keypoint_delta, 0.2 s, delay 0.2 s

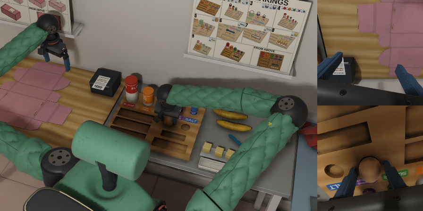R 53 1308 1135, 7 98 19, -95 0 32, 54. L -446 1115 1298, 0 100 0, -85 0 52, 110. Camera 1359, 0 73 68, 100 -1 0

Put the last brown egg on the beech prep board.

R500490498 L500500500
